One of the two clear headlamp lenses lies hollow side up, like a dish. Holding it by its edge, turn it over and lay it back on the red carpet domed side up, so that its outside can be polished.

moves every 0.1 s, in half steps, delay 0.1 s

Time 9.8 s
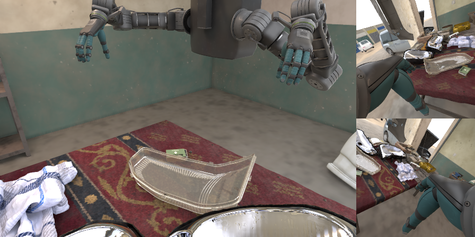C525 R424544482506599485461489408096t515488623i521606624m504606625r487607622e426520600 L572549421473596490523517596096t515512623i521394624m504394625r487393622e642568492

hold
L498500498
L490500496
L478500490498502502500
L462502481e491496474
L446504475496502504500e485492464
L433502471494504504500e483488456
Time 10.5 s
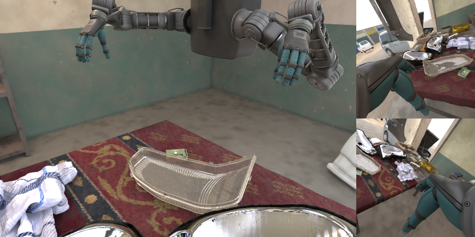C525 R424544482506599485461489408096t515488623i521606624m504606625r487607622e426520600 L566549418472595489524518595096t515512623i521394624m504394625r487393622e640566486

L423504470492506502500e481482450
L415506468492506502500e477478446
L409510470490504502500e475472443
L407512472488504500500e475466443
L408514474486506498500e473462445
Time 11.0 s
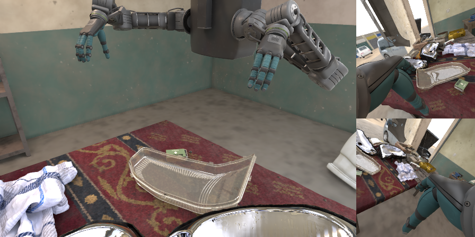C525 R424544482506599485461489408096t515488623i521606624m504606625r487607622e426520600 L543551410470594483528525593096t515512623i521394624m504394625r487393622e634559472

L412516476484506496500e473458447
L420520478482506496500e477456454
L430522479482506494500e479452458
L442524479482506494500e483454466
L454522481484506494500e485456472
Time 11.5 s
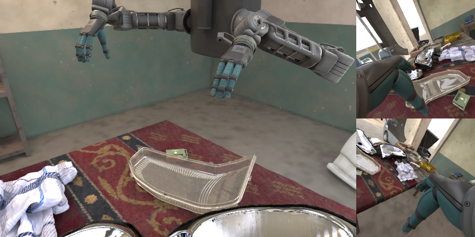C525 R424544482506599485461489408096t515488623i521606624m504606625r487607622e426520600 L522556404474592471535537586096t515512623i521394624m504394625r487393622e628547459

L466524483486504494500e488460478
L476520484486504494500e488464482
L484516486488504494500e494470488
L490512488492502494500e492478490
L494508492494502496500e494486494
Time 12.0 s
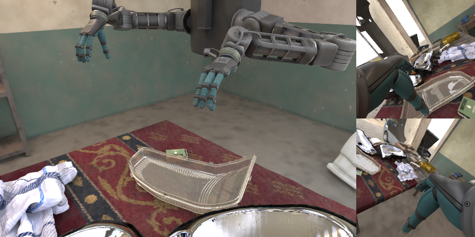C525 R424544482506599485461489408096t515488623i521606624m504606625r487607622e426520600 L515561399478590461541544580096t515512623i521394624m504394625r487393622e625537455

Le498494498
L500504500
hold
hold
hold
L500512498t500490501i500510501m500511500r500511500
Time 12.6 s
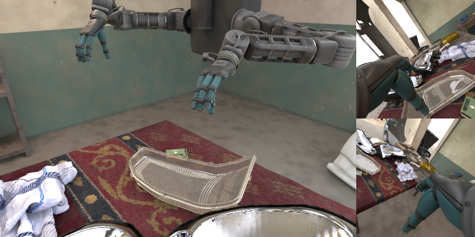C525 R424544482506599485461489408096t515488623i521606624m504606625r487607622e426520600 L515562398479589460542545579096t515512623i521394624m504394625r487393622e625537454

L498524494500498500500t500489501i500512501m500512500r500512500
L496538490t500486501i500513500m500512500r500512500
L496546488t500488500i500511500m500512500r500512500e492502496
L496552488t500488500i500512500m500512500r500512500e494520500
L494552488t500488500i500512500m500512500r500512500e494538504
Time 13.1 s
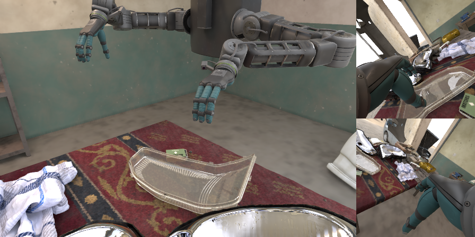C525 R424544482506599485461489408096t515488623i521606624m504606625r487607622e426520600 L514571396479589460541545579067t515494625i521413625m504412625r488411622e624538454

L494554488t500489500i500512500m500512500r500512500e492544506
L494552488t500490500i500510500m500511500r500511500e490542506
L496542492t500492500i500505500m500505500r500505500
L496528494t500498500i500503500m500504500r500504500
L498514498t500501500i500501500m500501500r500502500
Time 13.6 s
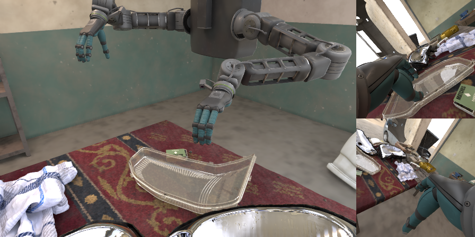C525 R424544482506599485461489408096t515488623i521606624m504606625r487607622e426520600 L512583394479589460541545579037t515479625i521428625m504427625r488426622e622548455

Lt501488498i500508499m500505499
Lt500499500i500501500m500501500
L500498498t499500500i500499500
hold
L500502500t500502500i500498500m500499500
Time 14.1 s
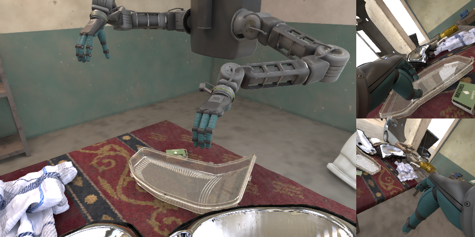C525 R424544482506599485461489408096t515488623i521606624m504606625r487607622e426520600 L512584393479589460541545579032t515477624i521430625m504429625r488428622e621548455

L496520502
L492538502
L492548498
L494548494
L498540492
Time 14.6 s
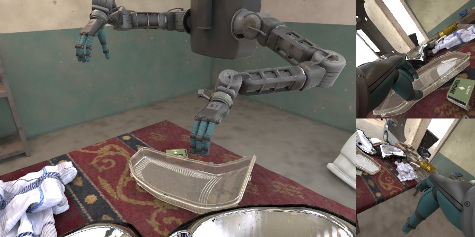C525 R424544482506599485461489408096t515488623i521606624m504606625r487607622e426520600 L511592393479589460541545579034t515478624i521429625m504429625r488428622e619555457

L498534496t500494500i500505500m500506500r500506500
L500526498t500498500i500501500m500501500
L500518498t500492498i500504499m500502499r500505500
L500512498t500496500i500505500m500505500r500505500
L500508500i500504500m500504500r500505500
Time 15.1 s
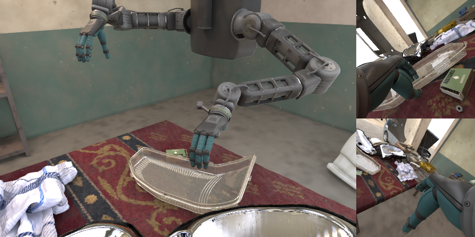C525 R424544482506599485461489408096t515488623i521606624m504606625r487607622e426520600 L510599392479589460541545579025t515472623i521432625m504432625r488434622e618560458

L500506500t500499501i500503500m500504500r500505500
L500504500t500497500i500504500m500505500r500505500
L500504500t500496500r500505500
Lt500496500i500504500m500505500r500506500
Lt500496500i500504500m500505500r500501500
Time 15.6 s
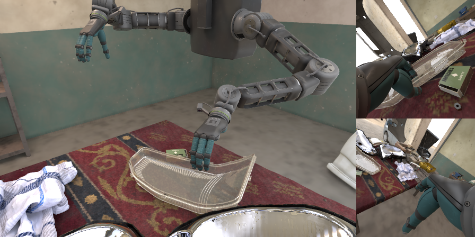C525 R424544482506599485461489408096t515488623i521606624m504606625r487607622e426520600 L510601392479589460541546579013t515468624i521439625m504440625r487442622e618560459

Lt500496500i500504500m500505500
Lt500496500i500504500m500505500
Lt500496500i500505500m500501500
Lt500496500i500505500m500499500
Lt499496500i500505500
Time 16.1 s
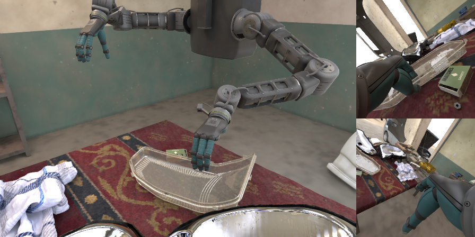C525 R424544482506599485461489408096t515488623i521606624m504606625r487607622e426520600 L510601392479589460541545579002t516462624i521444626m504445626r487443622e618560459

Lt500499500i500502500m500501500r500501500
Lt501492497i499506498m500504499r500502499
L500502500t502485494i499510496m500506498r500503499
Lt502481492i499512494m500506497r500503499
hold
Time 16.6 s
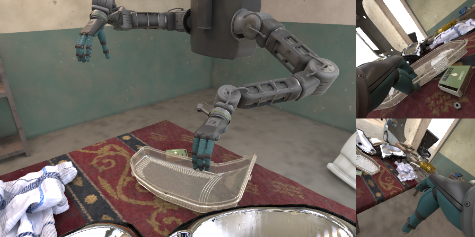C525 R424544482506599485461489408096t515488623i521606624m504606625r487607622e426520600 L510601392479589460541545579000t516460624i521446626m504446625r487445621e618560459

L500502500t502482493i499513495
L500498500m501506498
L500488502r501502499
L500476504e506480492
L502464508
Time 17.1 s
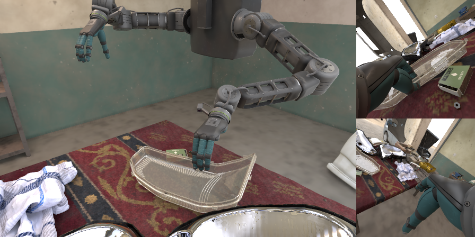C525 R424544482506599485461489408096t515488623i521606624m504606625r487607622e426520600 L510600392479589460541545579000t516459624i521446626m504447625r488445621e618559458

L504452514
L506442524
L507436530
L507442528
L506454524
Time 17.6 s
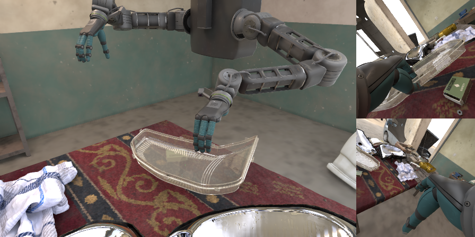C525 R424544482506599485461489408096t515488623i521606624m504606625r487607622e426520600 L512586398479589460541545579000t516460624i521446626m504447625r488446621e623548456

L502474514
Lm500505497r500501500
hold
hold
hold
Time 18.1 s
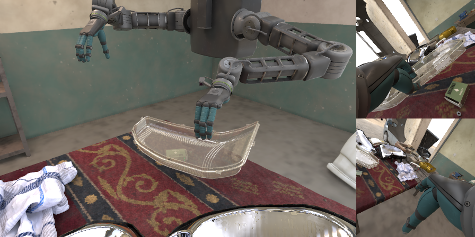C525 R424544482506599485461489408096t515488623i521606624m504606625r487607622e426520600 L513582400479589460541545579000t516460624i521446626m504447625r488445621e623545455

L496492500492504494500
L492484502486506484500
L486476502482508476500
L482474502479508472500
L480472502477510470500
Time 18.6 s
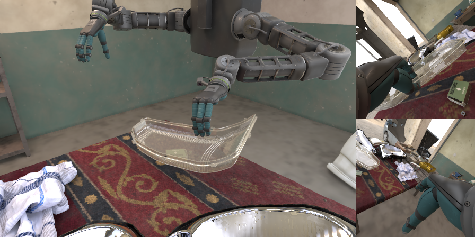C525 R424544482506599485461489408096t515488623i521606624m504606625r487607622e426520600 L511578400489587452551546573000t516460624i521446626m504447625r488445621e619548454

L478472504479510470500
L478470504479510470500
L476470504477510470500
L474472503477510470500
L474472503479510470500
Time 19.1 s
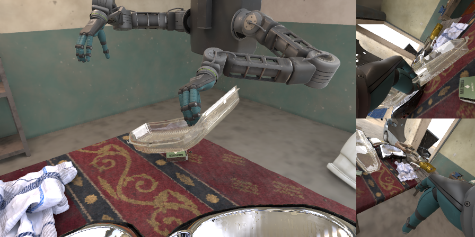C525 R424544482506599485461489408096t515488623i521606624m504606625r487607622e426520600 L505570401507576435570543558000t516460624i521447626m504446625r488445622e610554451

L474470501479510470500
L474470501477510470500
L472472503477510470500t501482493r500504498
L470472503479510470500
L470470501479510470500e462498489
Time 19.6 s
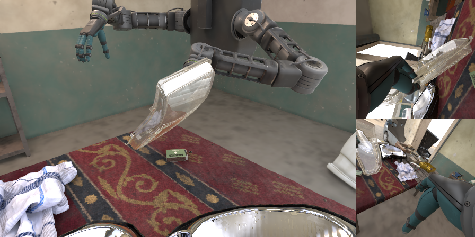C525 R424544482506599485461489408096t515488623i521606624m504606625r487607622e426520600 L499562401519557420585531543000t515460624i521447626m504446625r488444622e599556449

L470470501477510470500e464494489
L472472501477510470500
L470474503479510470500
L470474501479510470500t502482493i500510496
L468474501479510470500
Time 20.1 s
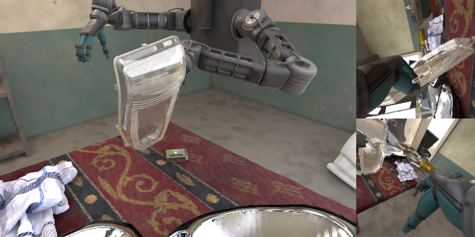C525 R424544482506599485461489408096t515488623i521606624m504606625r487607622e426520600 L491554401525534409595512530000t515460624i521448625m504446625r487444622e590555447

L470476501479510470500
L470478501479510472500
L472482501479510472500
L472484501477510470500
L470490499477510470500
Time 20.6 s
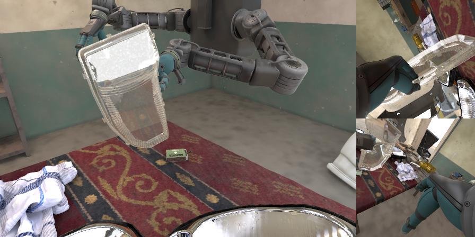C525 R424544482506599485461489408096t515488623i521606624m504606625r487607622e426520600 L483547401522508403597490521000t515460624i522449625m504446625r487443622e583554446

L470496499479510470500
L472502499479510470500
L474506499479510470500
L474512499479510470500t503481492i498507497
L474516499479510470500e492492498
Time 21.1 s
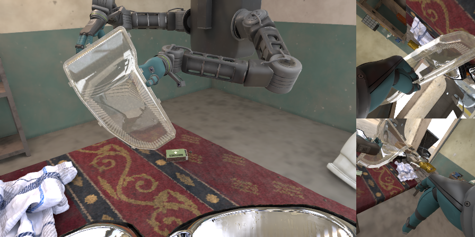C525 R424544482506599485461489408096t515488623i521606624m504606625r487607622e426520600 L475546401512482402592466517000t515461624i522449625m504446625r487444622e579553445

L474518499479510470500
L476518498479510470500
L478520498479510470500
L478520498479510470500
L478520500479510470500
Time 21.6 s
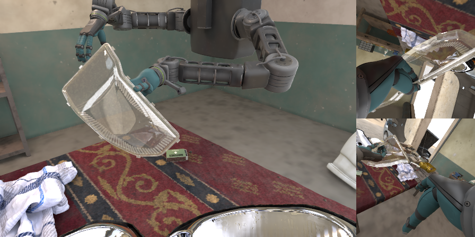C525 R424544482506599485461489408096t515488623i521606624m504606625r487607622e426520600 L468551402495462408581444519000t515461624i520449625m504446625r487445621e578552445

L480522498479510470500
L482522498481510470500
L482522498481510470500
L482520498479512470500
L484522496479510470500
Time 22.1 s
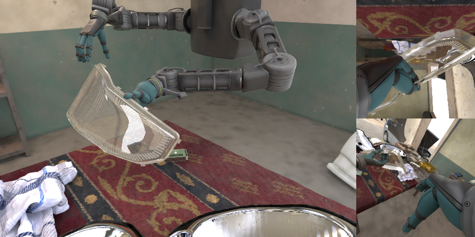C525 R424544482506599485461489408096t515488623i521606624m504606625r487607622e426520600 L462556402474449418565428524000t515461624i520448625m504446625r488446621e577552445

L488522496479510470500
L488522498479510472500t503480492i500509496r500501500
L490518498482508476500
L494514498486506480500
L496508498492504488500
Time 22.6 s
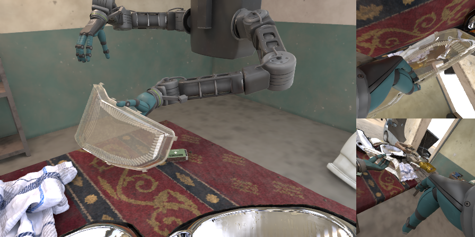C525 R424544482506599485461489408096t515488623i521606624m504606625r487607622e426520600 L457562402454444431547419534000t515461624i521448625m504447625r487446621e577551444

hold
hold
hold
L490506490498502500500e492494498
L480514480496506498500
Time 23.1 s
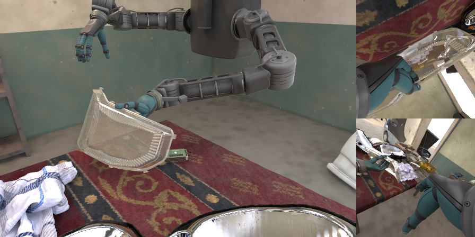C525 R424544482506599485461489408096t515488623i521606624m504606625r487607622e426520600 L457563402451444433545418535000t515461624i521448625m504447625r488446621e576550444

L475520473496508496500
L472522475496508496500
L474520477496506496500
L482516484496504498500
L498512496502504500500
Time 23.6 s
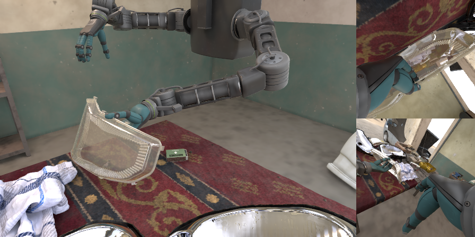C525 R424544482506599485461489408096t515488623i521606624m504606625r487607622e426520600 L450568396445444438544418536000t516460624i521448625m504447625r488446621e571551445

L516514510506504500500
L530516521510504500500
L536518525512504500500
L536522525512504500500
L534528525512504500500m500504498r500502499
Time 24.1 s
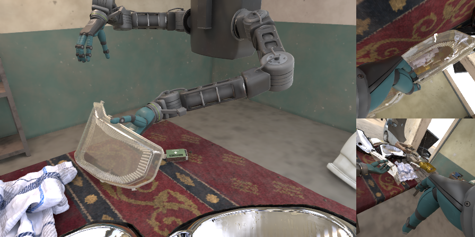C525 R424544482506599485461489408096t515488623i521606624m504606625r487607622e426520600 L456573400443448437545415528000t515460624i521448625m504447625r487446621e580551444

L532534525512506500500
L530534525512506498500t502485495i500506498m500503499
L526524521510504492500t501495498i500502499m500501499r500501500
L522516518512504488500t500501500i500499500m500499500r501500500
L518508516512502488500t500504500i499498499m500498499r500498499
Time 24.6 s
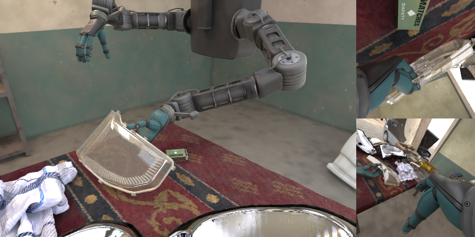C525 R424544482506599485461489408096t515488623i521606624m504606625r487607622e426520600 L464580406438457434543411518000t515461624i521446625m504445625r487444622e588549444

L518508516510502486500t500501500i500500499m500500499r500501499
L514512514508502486500t500502500i500499500m500498500r500499499
L512516510508502484500t500509500i500490500m500491500r500491500
L506520506508500484500t500520500i500479500m500483501r500482500
L502522504508500482500t500508500i500490500m500495500r500494501
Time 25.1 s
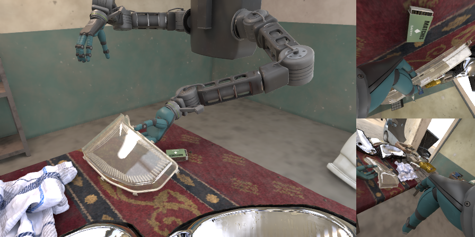C525 R424544482506599485461489408096t515488623i521606624m504606625r487607622e426520600 L467584409432472432531405509014t515468624i521439625m504439625r487437621e590546443

L498516502510502482500t500511500i500485499m500490500r500490500
L496510498512504480500t500503500i500492499m500495500r500496500
L498504496518504478500t500508500i500486498m500489500r500490500
L498502496525504474500t500504500i500492499m500494500r500495500
L498500498527504473500t500510500i500492500m500490500r500490500
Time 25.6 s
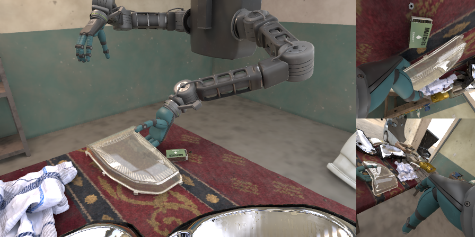C525 R424544482506599485461489408096t515488623i521606624m504606625r487607622e426520600 L467588409427493432513401496047t515483625i521416624m504424625r487423622e588541442

L498498500527504473500t500506500i500501502m500495500r501493500e482464492
L500498502525504474500t500512500i500495502m500488500r501485499
L502496502522504476500t500505500i500501501m500495500r500493500
L504498504520504480500t500513500i500490500m500487500r500489500
L504496504516502484500i500490500
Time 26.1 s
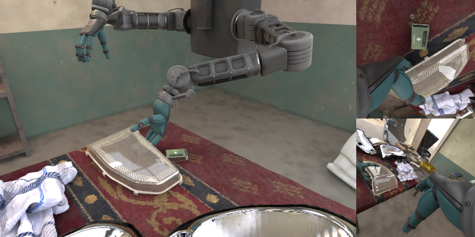C525 R424544482506599485461489408096t515488623i521606624m504606625r487607622e426520600 L467589410426524437489404475068t515495625i521411626m504412625r488408621e584534440

L502498504i500490499
L500498502504500496500i500495499r500499500
Li500498499
L500500500500500500500i499500500
Li500503501
